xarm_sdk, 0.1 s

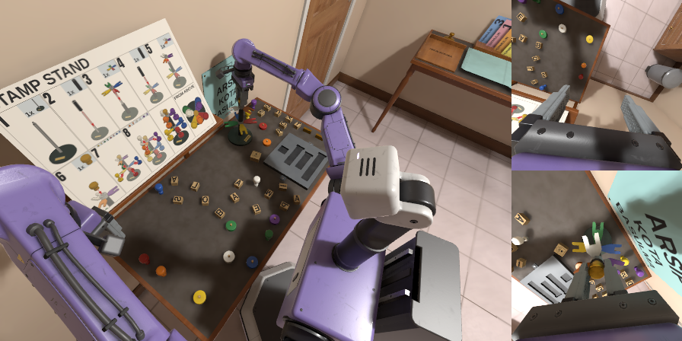R 567 -500 984, 0 0 -100, 80 -60 0, 28. L 492 252 1197, 0 0 -100, 0 100 0, 94. Base. Camera 209 272 1673, 18 -55 -81, -91 -41 8
right.set_servo_cartesian([566.9, -500.4, 984.2, 180.0, -0.2, 52.9])
right.set_gripper_position(257)
left.set_servo_cartesian([492.0, 251.7, 1196.6, 180.0, 0.0, 180.0])
left.set_gripper_position(850)
base.move(0.0, 0.0, 0.0)

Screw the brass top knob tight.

right.set_servo_cartesian([566.9, -500.4, 984.0, 180.0, -0.2, 53.0])
right.set_gripper_position(392)
left.set_servo_cartesian([492.1, 251.8, 1196.6, 180.0, 0.0, 180.0])
